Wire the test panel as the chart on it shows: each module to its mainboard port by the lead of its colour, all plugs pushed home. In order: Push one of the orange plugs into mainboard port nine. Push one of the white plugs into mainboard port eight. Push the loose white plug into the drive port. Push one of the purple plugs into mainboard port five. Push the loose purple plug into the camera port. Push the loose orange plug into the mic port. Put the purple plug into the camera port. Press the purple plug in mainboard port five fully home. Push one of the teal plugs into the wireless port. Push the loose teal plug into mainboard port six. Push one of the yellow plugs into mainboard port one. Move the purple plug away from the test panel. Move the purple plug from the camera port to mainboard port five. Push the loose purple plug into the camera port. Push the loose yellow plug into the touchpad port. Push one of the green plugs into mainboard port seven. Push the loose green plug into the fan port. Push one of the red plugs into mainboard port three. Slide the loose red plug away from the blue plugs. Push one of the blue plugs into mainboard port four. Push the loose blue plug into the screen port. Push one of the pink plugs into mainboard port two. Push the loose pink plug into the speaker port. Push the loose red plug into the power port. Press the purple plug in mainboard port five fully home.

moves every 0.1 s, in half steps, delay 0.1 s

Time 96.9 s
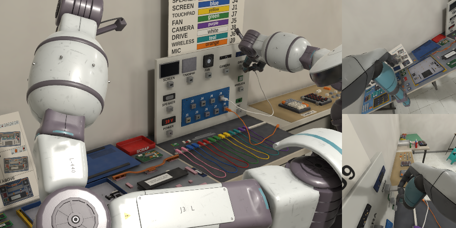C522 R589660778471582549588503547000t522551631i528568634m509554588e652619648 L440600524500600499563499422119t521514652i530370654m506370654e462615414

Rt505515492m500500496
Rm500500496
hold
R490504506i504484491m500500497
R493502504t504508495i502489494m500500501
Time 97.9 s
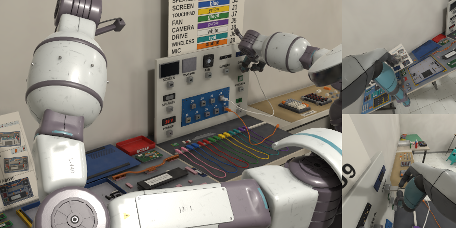C522 R589660777471582549588503547009t524537633i526579635m508555591e654619649 L439600524501600499563499423119t521514652i530370654m506370654e462615414

R524484474t500498500i500501500
R529480466i500501500
R531488462498496501500
R531494462498492501500
R535498458500490500500
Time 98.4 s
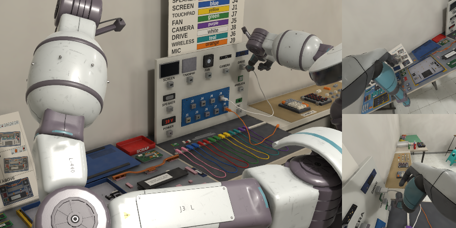C522 R597656768470582549587503549012t524535633i526580635m508554592e671616647 L439600524501600499563499422119t521514652i530370654m506370654e462614414

R540500450500488500500t500502500i500498500
R541510440498486501500t500505500i500495500e594502478
R539522434498486501500e592506475
R528544434497484499500i501495500e580516475
R517564439497482499500t500502500i501495500e571518474
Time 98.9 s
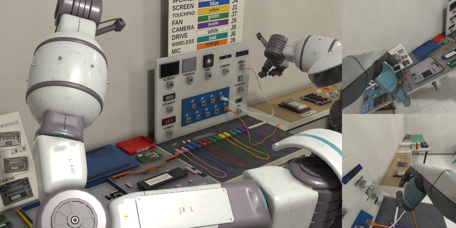C522 R606661752465582545581502559005t524540633i527575635m508554592e695619641 L440600524501600500563499422119t521514652i530370654m506370654e462615414

R505580446498482501500t500502500i501495500
R498586450497482502500t500503500i501495500
R494594455496482500500t500504500i500495500
R489590462498482501500t500504500i500495500
R487592468498482501500t500504500i500496500e518520491
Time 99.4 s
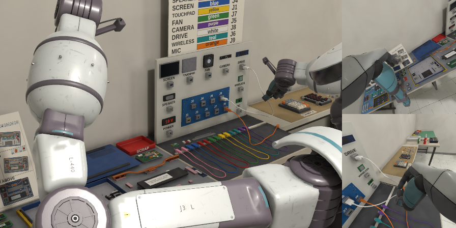C522 R605684738458583537570503572000t524544633i527568636m508554592e706626637 L439600524501600499563499422119t521514652i530370654m506370654e462614414

R487590475500482500500t500504500e513516494
R487586482501484502500t500504500e503520498 Le499502503
R486580492499486503500t500504500e497524499
R488574503498486501500t500500499i500498499e490518503
R491572508500486500500t500501499i500497499m500500498e487518506
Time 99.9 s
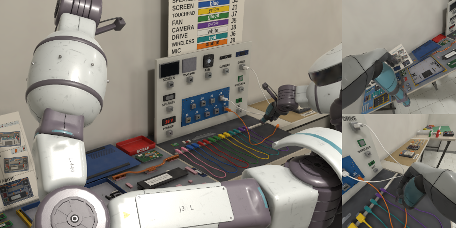C522 R602707734452582530558504581000t524548634i528566636m508554592e705631637 L440600524501600499563499423119t521514652i530370654m506370654e462615414

R492558510500490500500m500500496
R488544512500492500500t500502499
R483526522i500498499m500500496
R475506532
R470496535t500499499i500502499m501500500
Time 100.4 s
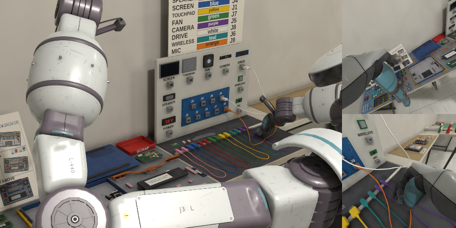C522 R598717738450583527553504585000t524548633i528565636m508554587e701635638 L440600525501600499563499422119t521514652i530370654m506370654e462615414

R471494536t500493501i499510500m500500503
R471494536t500489502i498514500e458500516
R474492534501500502500t500491500i498512500m500500503e462496514
R484494519m500500503
R494496506
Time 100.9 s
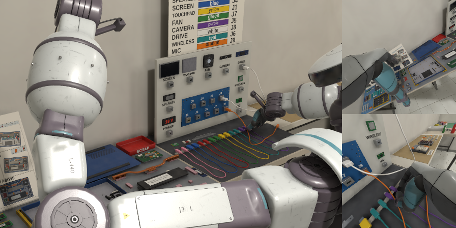C522 R590716748450582527553505585008t524538634i526579635m509554591e690635642 L439600525501600499563499422119t521514652i530370654m506370654e462615414

Rm500500502
hold
R500500500500498500500
R498502504502492499500
R495502508502486499500
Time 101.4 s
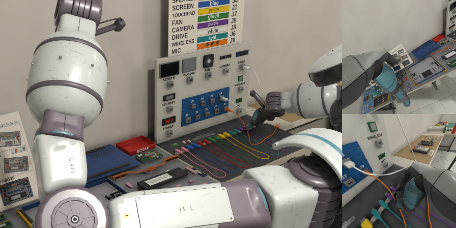C522 R590716748449582526551504586010t524537633i526580635m509554593e690635643 L439600524501600499563499422119t521514652i530370654m506370654e462615414

R494502509503478498500
R491502508503474498500
R491502508504472500500
R489500509504472500500
R492500510503476498500
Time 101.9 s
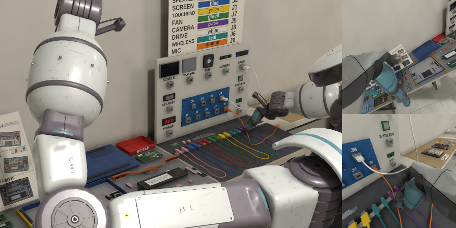C522 R587716750446582517532501595010t524537633i526580635m509554593e690636642 L439600524501600499563499422119t521514652i530370654m506370654e462615414

R492500507503482501500e491492505
R496504505501490502500
R498506504
R498508501
R501506502
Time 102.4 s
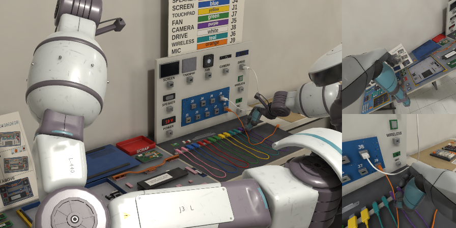C522 R586718751444582512521500598010t524537633i526580635m509554593e689635643 L439600524501600499563499422119t521514652i530370654m506370654e462615414

R508502509
R511500514
R504500514
R495502510500502500500
R504502514
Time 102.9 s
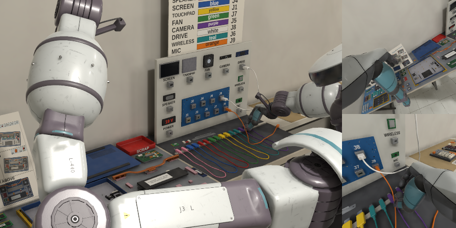C522 R587718754444582512521500598010t524537633i526580635m509554593e687636643 L440600524501600499563499422119t521514652i530370654m506370654e462615414

R521500520502504499500
R531500521
R530500519500504500500
R528500518
R526500519500504500500
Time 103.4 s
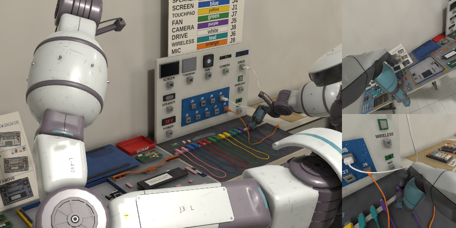C522 R593718759445582514524499597010t524537633i526580635m509554593e688636643 L440600524501600499563499422119t521514652i530370654m506370654e462615414

R526500519e500494500
R522500517500504500500
R512496509
R497494499500504500500
R487490489
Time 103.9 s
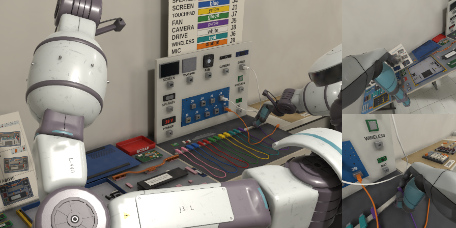C522 R598717763445582516527499596010t524537633i526580635m509554593e688635643 L439600525501600499563499422119t521514652i530370654m506370654e462615414

R479488480
R471492471
R464500463
R457504456e500496500
R450504453
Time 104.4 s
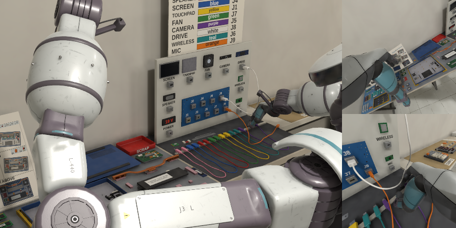C522 R590716755446582517528499596010t524537633i526580635m509554593e689635643 L439600524501600499563499422119t521514652i530370654m506370654e462615414

R451502455
R461504463
R478506478
R491510494
R498510501
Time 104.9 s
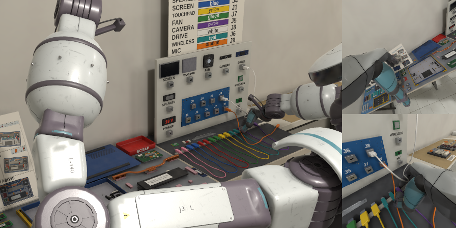C522 R581717746446582517528499596010t524537633i526580635m509554593e688636643 L439600524501600499563499422119t521514652i530370654m506370654e462615414

R500506504
R505502509
R508500514
R503500512500508500500
R496500509500516500500e481498507
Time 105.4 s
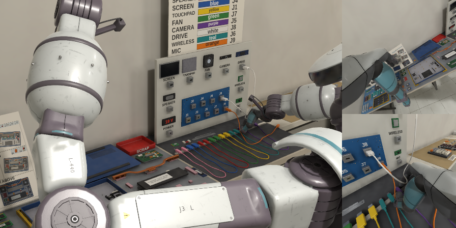C522 R582718748446582517529499596010t524537633i526580635m509554593e687637643 L439600524501600499563499422119t521514652i530370654m506370654e462615414

R503502505500526500500
R518500503500534500500
R524500502499536498500
R523500500501538497500
R521502499502538499500e477502505
